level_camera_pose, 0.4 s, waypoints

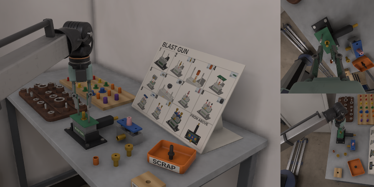R -185 398 902, 0 100 0, 97 0 23, 26. Camera 522, 0 37 93, 100 -1 0
R454599476500600500597500523026

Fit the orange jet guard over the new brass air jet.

R459592463500600500597500523031
